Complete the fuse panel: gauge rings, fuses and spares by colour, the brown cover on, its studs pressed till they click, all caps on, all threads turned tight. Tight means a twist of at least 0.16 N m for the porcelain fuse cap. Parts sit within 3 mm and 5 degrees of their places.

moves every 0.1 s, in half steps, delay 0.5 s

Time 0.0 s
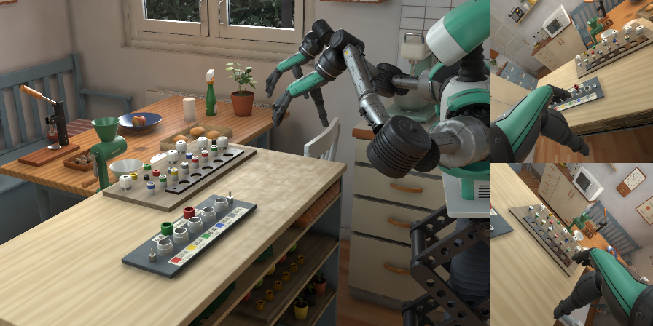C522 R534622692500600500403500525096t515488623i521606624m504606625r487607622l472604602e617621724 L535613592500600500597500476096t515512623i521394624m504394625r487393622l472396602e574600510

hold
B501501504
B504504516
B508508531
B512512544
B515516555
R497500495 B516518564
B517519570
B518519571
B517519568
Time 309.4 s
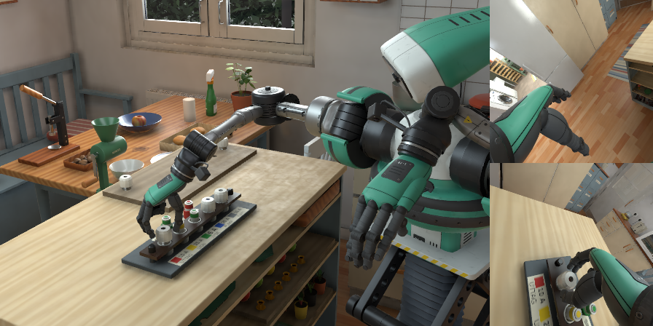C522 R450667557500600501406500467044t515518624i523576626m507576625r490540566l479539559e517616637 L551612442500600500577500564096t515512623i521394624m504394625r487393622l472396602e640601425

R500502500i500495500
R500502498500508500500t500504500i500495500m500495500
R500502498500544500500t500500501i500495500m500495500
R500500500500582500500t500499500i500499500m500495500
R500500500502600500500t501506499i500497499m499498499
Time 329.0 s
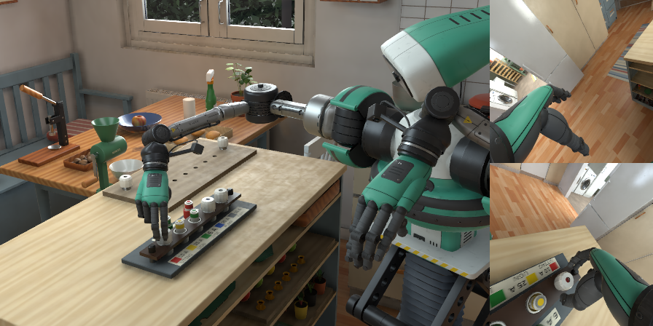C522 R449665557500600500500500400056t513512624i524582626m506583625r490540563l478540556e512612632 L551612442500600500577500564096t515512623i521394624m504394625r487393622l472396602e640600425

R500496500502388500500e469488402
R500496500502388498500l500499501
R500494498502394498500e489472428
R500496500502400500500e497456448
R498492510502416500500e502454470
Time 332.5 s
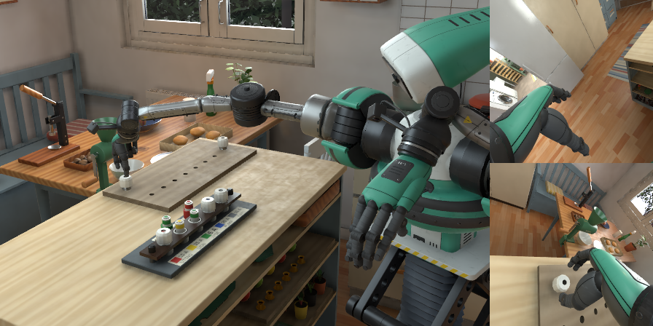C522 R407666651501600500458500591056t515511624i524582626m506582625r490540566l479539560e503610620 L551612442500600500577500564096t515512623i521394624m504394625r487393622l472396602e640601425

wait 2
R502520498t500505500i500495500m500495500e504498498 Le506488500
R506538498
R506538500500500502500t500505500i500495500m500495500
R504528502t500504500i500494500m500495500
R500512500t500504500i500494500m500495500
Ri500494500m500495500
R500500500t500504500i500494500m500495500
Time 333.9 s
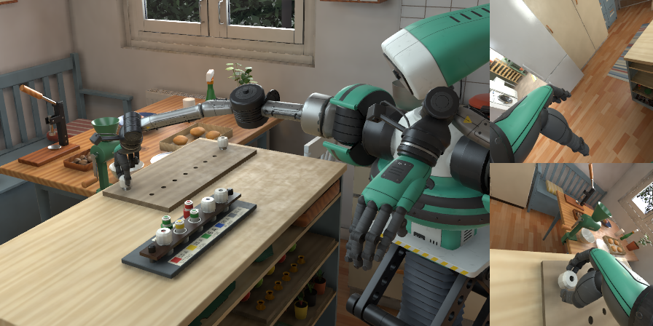C522 R408674650500600500458500591038t515519624i524571626m506573625r490540566l479539560e503611621 L551613442500600500577500564096t515512623i521394624m504394625r487393622l472396602e641599425

R502476498500494500500t501517496i499492498m500493498l501500497
R508464490500482500500t501517496i499490498m500492498r500500497l501501497
R514454476500470498500t501517496m499491498r500500497l501500497
R526448456500464500500r500500497l500500498
R539450438500464500500r500500497l500500498
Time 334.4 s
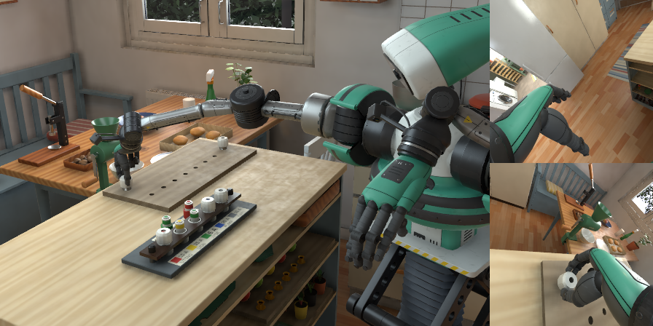C522 R408673650500600500458500591032t515522624i524567625m506569625r490541565l479539559e504611621 L551612442500600500577500564096t515512623i521394624m504394625r487393622l472396602e641599425

R545456428498464500500
R549464423498464498500r500501497l500501498
R551472419500464498500
R551478417500464498500
R553484417498464498500r499501499l500501499
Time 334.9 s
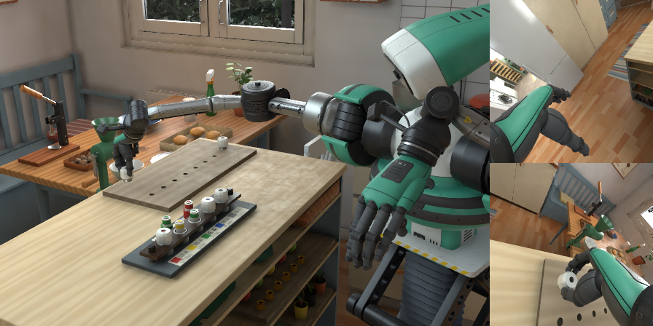C522 R411664645500600500441500581031t515522624i524567626m506569625r490540561l479539555e512611632 L551612442500600500577500564096t515512623i521394624m504394625r487393622l472396602e641599425

R553488417498464498500e526518514
R553492415498464498500e520518510
R553494415498464498500r500501499l500501499e516510508
R553498415500464496500e512508506
R553498415498464498500e512506506
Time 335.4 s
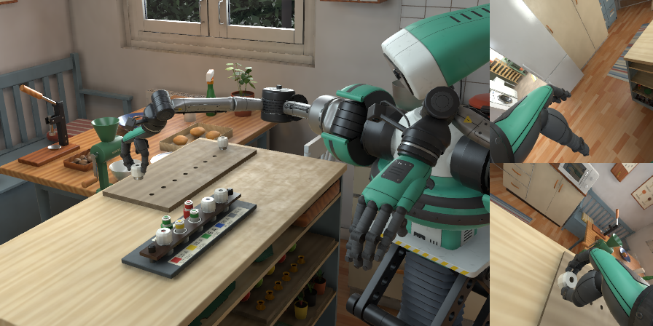C522 R424654624499600501418499557031t515522624i524567626m506569625r491541557l479540552e524617642 L551612442500600500577500564096t515512623i521394624m504394625r487393622l472396602e641599425

R553500415498462498500e506504502
R553504415498462498500e502502500
R553508417498464498500e500498500
R551510421500464498500e496498498
R543514430500464498500e496500498
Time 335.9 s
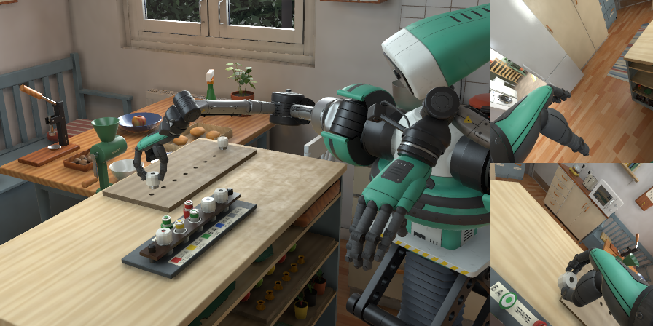C522 R439651601499600501404499526031t515522624i524567626m506569626r490542556l478542551e530621646 L551612442500600500577500564096t515512623i521394624m504394625r487393622l472396602e641599425

R533516446498466498500
R520516468498472498500
R512518484498482498500
R506510494498492500500
hold
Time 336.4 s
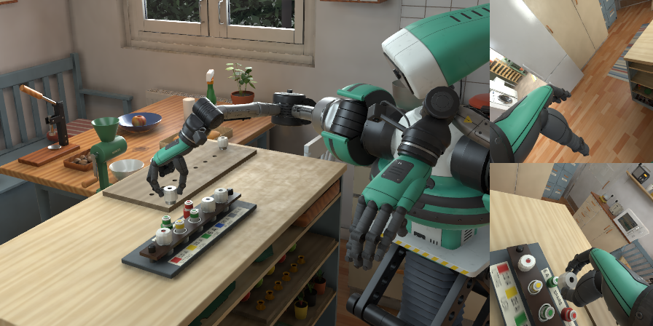C522 R453653579499600501400499492031t515522624i524567626m506569626r490543556l478542551e531621646 L551613442500600500577500564096t515512623i521394624m504394625r487393622l472396602e641599425

R500500500
hold
hold
R498508500
R496516502
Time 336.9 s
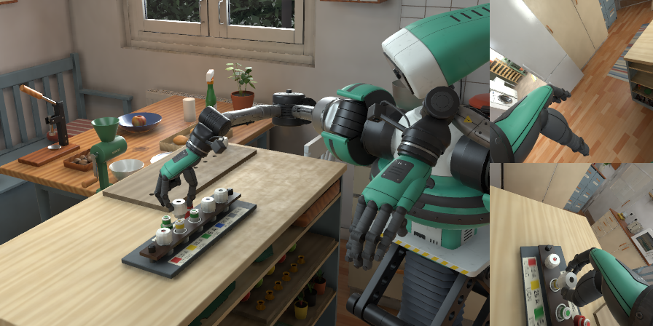C522 R458657570499600500404499471031t515522624i524567626m506569626r490543556l478542551e531622646 L551612442500600500577500564096t515512623i521394624m504394625r487393622l472396602e641599425

R498518502
R500518500
R500518500
R500518500500498500500
R500520500
R500520500
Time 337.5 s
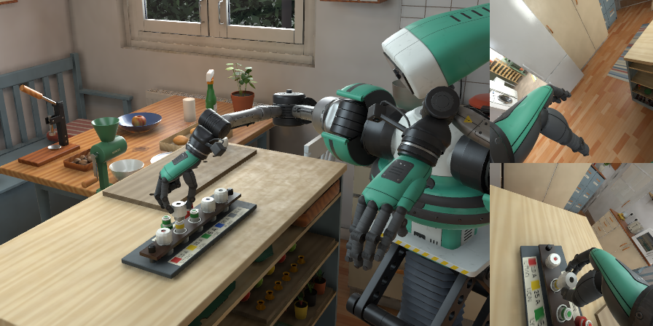C522 R457658570499600500404499471031t515522624i524567626m506569626r490543556l478542551e531621646 L551612442500600500577500564096t515512623i521394624m504394625r487393622l472396602e641599425

R500518500e500508498
R500514500
R500508500
hold
hold
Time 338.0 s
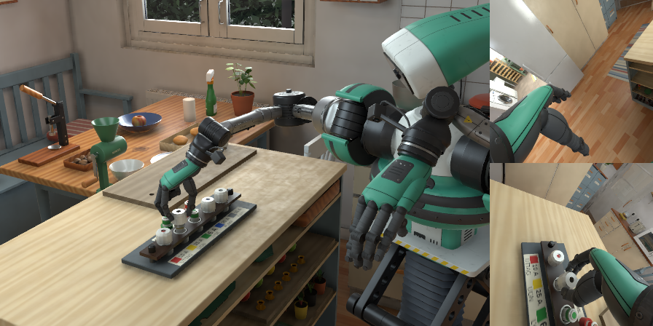C522 R457665570500600500405500470031t515522624i524567626m506569626r490543556l478542551e532621647 L551612442500600500577500564096t515512623i521394624m504394625r487393622l472396602e641599425

hold
R500502502502544498500
R500504502500588498500
R500504500500604500500
R500504500502604500500
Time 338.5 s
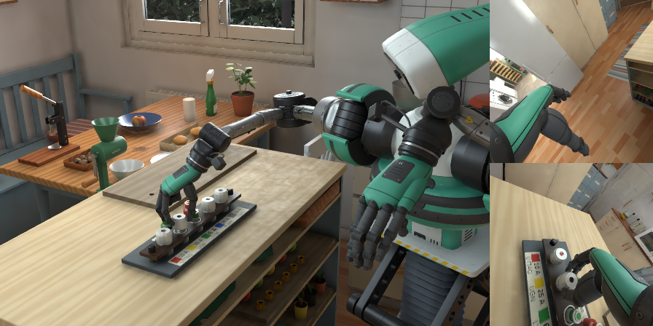C522 R457667570499600500405499470031t515522624i524566626m506568625r490543556l478542551e532622647 L551612442500600500577500564096t515512623i521394624m504394625r487393622l472396602e641599425

R500504500502604500500
R502502500502604498500
R502502500502604498500e433460421
R500504500502604498500
R502502500502604500500e455472430
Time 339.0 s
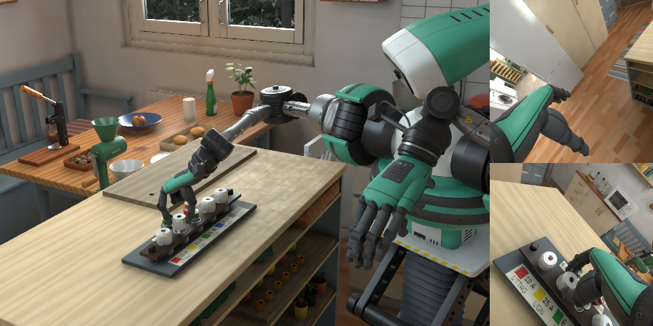C522 R457667570500600499405500530030t514522624i524566626m506569625r490543556l478542551e523617641 L551612442500600500577500564096t515512623i521394624m504394625r487393622l472396602e641599425

R502502500500604500500t503517496m500491496r500501500
R500502498500606498500
R500502498500604498500e477490450
R500502498500604500500
R500502498498604500500
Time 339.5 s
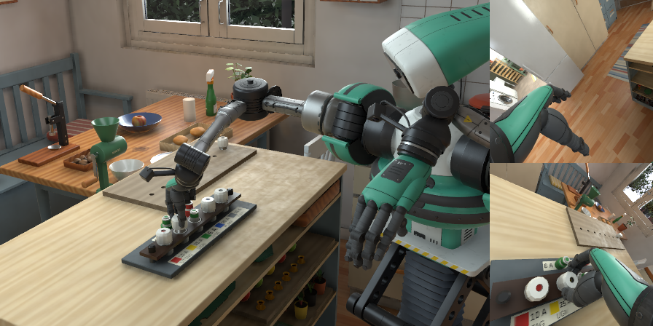C522 R457667571499600500472500596030t514522624i524566626m506569625r490543556l478542551e504607622 L551612442500600500577500564096t515512623i521394624m504394625r487393622l472396602e641599425

R500502496498604500500e496506492
R498502496498604500500
R498502496498604502500
R498502496498604502500t503516496i497489497m500490497
R496502498498604500500
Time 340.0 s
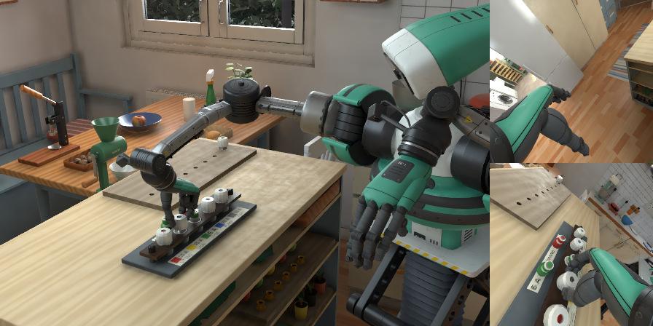C522 R457667571499600501564500577030t514523624i524567626m506570625r490543556l478542551e498604609 L551612442500600500577500564096t515512623i521394624m504394625r487393622l472396602e641599425

R496502498498606502500
R496502498498606502500
R496502498496604502500
R496502498498604502500
R496502498498606502500
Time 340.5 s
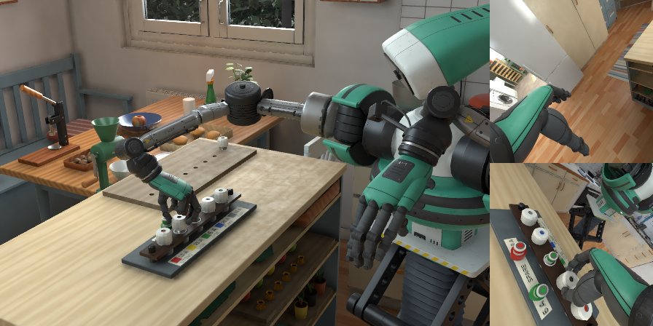C522 R458667571500600501600500490031t516523624i524568626m506570625r490543556l478542551e499606612 L551612442500600500577500564096t515512623i521394624m504394625r487393622l472396602e641599425

R496502500498606504500t499516496
R496500500498598504500e571530557
R496500500498560502500
R496500500498522502500
hold
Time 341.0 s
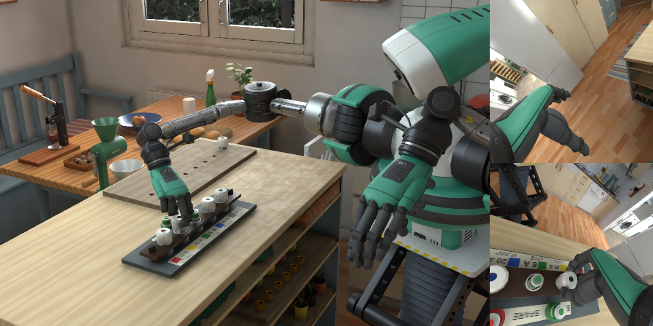C522 R458667570501600501547501412031t517523624i523568626m506569625r490543556l478542551e511611631 L551612442500600500577500564096t515512623i521394624m504394625r487393622l472396602e641599425

hold
Rt499513497i499492498m500494498
Rt500504499i500497499m500498499
R496498502t500499500i500501500m500501500
R496496502500492500500t500499500i500501500m500501500
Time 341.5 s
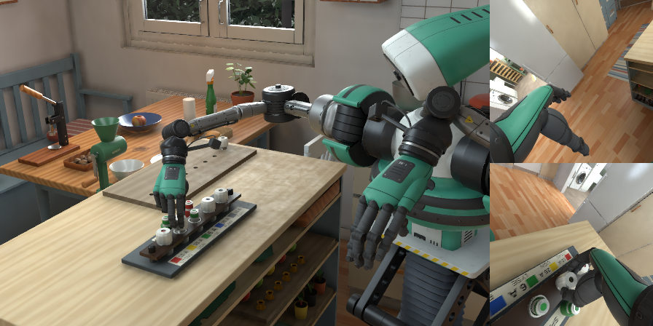C522 R458667570500600500492500400031t516522624i523567626m506568625r490543556l478542551e524616642 L551612442500600500577500564096t515512623i521394624m504394625r487393622l472396602e641600425

R496496502500456500500t500498500i499502500m500502500
R498496500500418500500t500498500i499502500m500502500
R498496500500400500500t499496500i499505500m500504500r500499501l500499501
R500494500500396498500t499498500i500506499m500504500r500500503l501497503e431468431
R500494500500396498500i501505499r500499505l500499504
R500492498500396500500t499500500i501502499r500497505l501498504e441468421
R502496500502396498500i501499500r500498505l501499505
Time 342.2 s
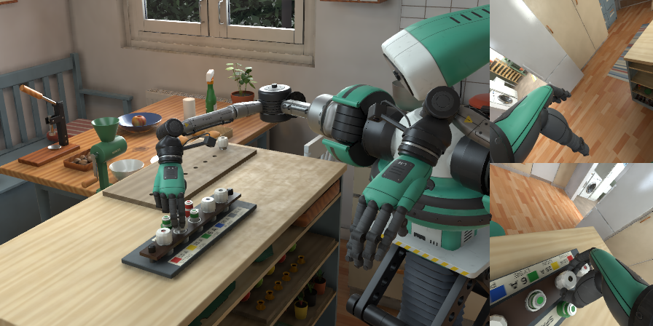C522 R457667571500600501515501401036t517520624i523571626m506571625r490543556l478542551e521615641 L551612442500600500577500564096t515512623i521394624m504394625r487393622l472396602e641600425

R500494500502396500500r500499504
R500498500502396500500r500500502l500500503
R500498500502396498500r500500502
R500500500502396498500l500500501e488488468
R500500498500398500500e494478482
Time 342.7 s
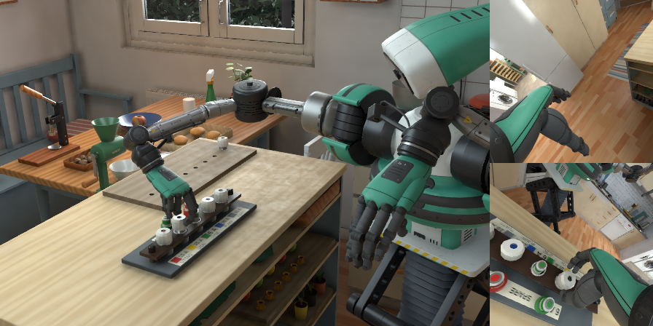C522 R457666571499600500590501456044t516517624i524577625m506575625r490541562l479539555e504608622 L551613442500600500577500564096t515512623i521394624m504394625r487393622l472396602e641599425

R502498498500396500500
R502498500502396500500
R500500502502396500500e512490520
R500500500500396500500
R502500500500398500500
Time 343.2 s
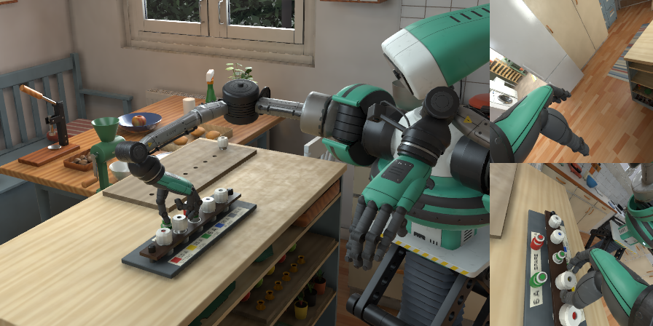C522 R457665571500600499587500550043t515517624i524576625m506575625r490540565l479539559e498604609 L551613442500600500577500564096t515512623i521394624m504394625r487393622l472396602e641599425

R502500500500398500500
R502500498500398500500
R502502498500398500500
R502504498500396500500
R500504500498396500500
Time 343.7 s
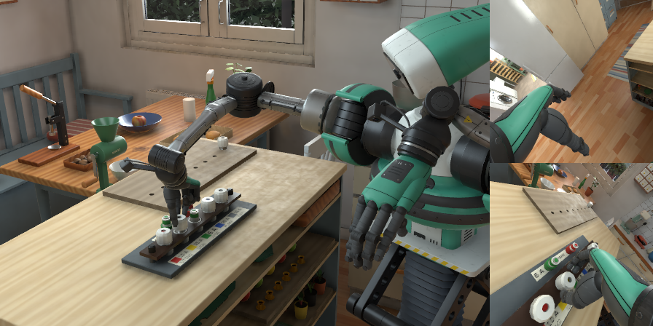C522 R457665571500600500506500600043t515517624i524576625m506575625r490540566l479539559e500601613 L551612442500600500577500564096t515512623i521394624m504394625r487393622l472396602e641599425

R500504502498398500500
R502504502498398500500
R502504502498398500500
R500502502498404502500
R498500502498440502500
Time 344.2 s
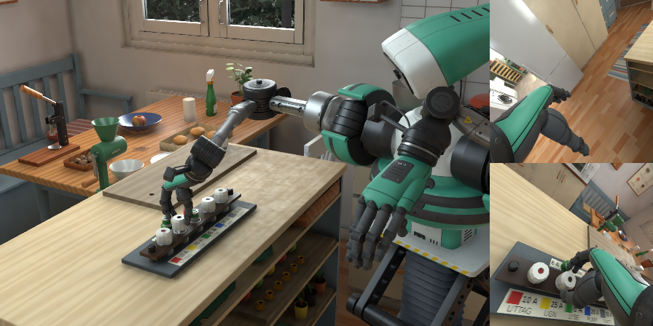C522 R457666570501600500415500553043t515517624i524576625m506575625r490540566l479539559e514612635 L551612442500600500577500564096t515512623i521394624m504394625r487393622l472396602e641599425

hold
hold
hold
R500502500t500503500i500498500m500498500
R502502500t500505500i500496500m500496500
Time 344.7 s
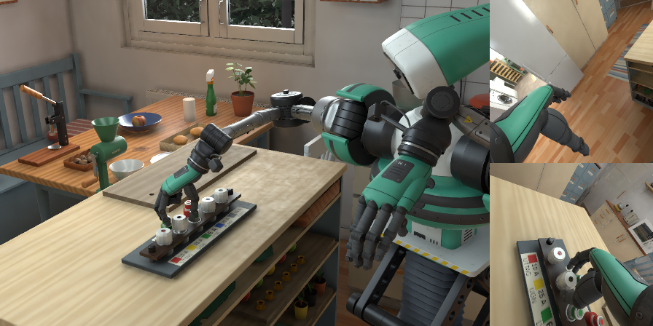C522 R457667571500600501403500475043t515517624i524576625m506575625r490540566l479539559e530621646 L551612442500600500577500564096t515512623i521394624m504394625r487393622l472396602e641599425

R502502500i500496500
R500502500500506500500t500504500i500496500m500496500
R500500498500542500500t500503500i500496500m500496500
R500500498500582500500t500498500i500496500m500496500e446478469
R500500498500600500500t501502500i499499500m500499500
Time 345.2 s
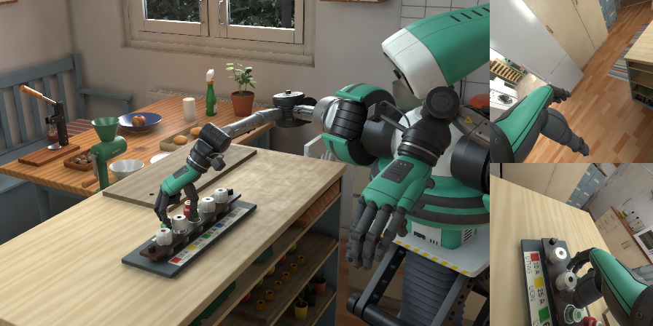C522 R457667571500600500404500472041t515519624i524575625m506574625r490540566l479539559e532622647 L551612442500600500577500564096t515512623i521394624m504394625r487393622l472396602e641599425

R500500500500604500500t501510498i499497499m500496498r500500498l500501499
R502502502502606500500t501516496i499494498m499493497r500500497l501500497
R500500502502606500500t501516496i499493498m499492497l501500497
R500498502502604500500i499492499m500491498r500500497l501501497
R500498502502604500500t501515497r500500497l501500498e445464425
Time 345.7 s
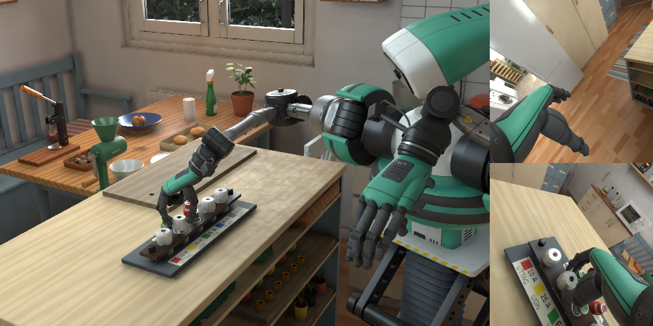C522 R457667570500600499401500512034t515521624i524569625m506571626r490540566l479539559e527620644 L551612442500600500577500564096t515512623i521394624m504394625r487393622l472396602e641599425

R500500502502604500500i499492498l500500498
R502500500502602500500r500500497l500500498
R502500500500602500500
R502500500500602500500r500501497l500501498e480494458
R502500500500602500500
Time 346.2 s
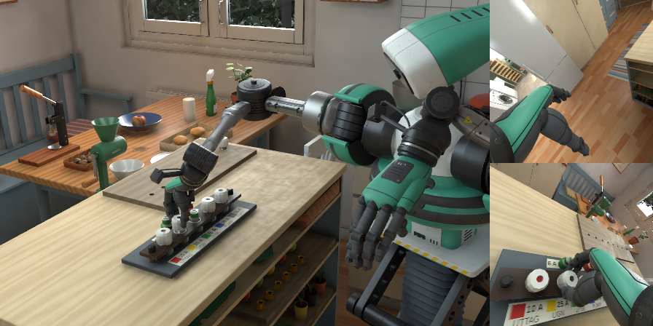C522 R457668570499600499464500593031t515524624i524569625m506570625r490540561l479540555e504606622 L551613442500600500577500564096t515512623i521394624m504394625r487393622l472396602e641599425

R500500500500604500500e492500480
R500500500498604500500r499501499l500501499
R502500500498602502500
R502500500500602500500
R500500500500602500500r500501499
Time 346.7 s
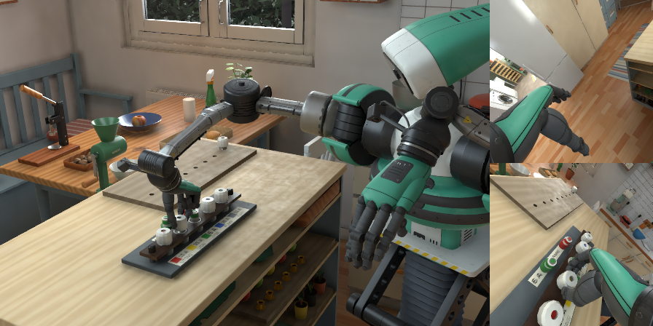C522 R457668571499600500549500587031t515524624i524569625m507570625r490541558l479540553e498604610 L551613442500600500577500564096t515512623i521394624m504394625r487393622l472396602e641599425

R500500500500602502500
R500500500498602502500
R500500500498602500500
R500500498500604500500
R500500498500604502500
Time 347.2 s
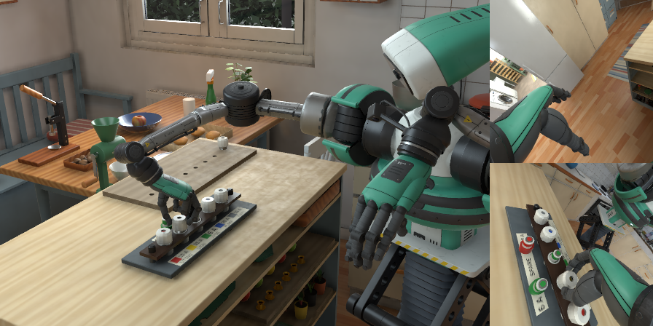C522 R458668571500600501600500508031t515524624i524569625m507570625r490542557l478541551e498606610 L551612442500600500577500564096t515512623i521394624m504394625r487393622l472396602e641599425

R500500500498602502500
R500500500498602502500
R498500498498596500500e569528553
R498500498498560500500
hold
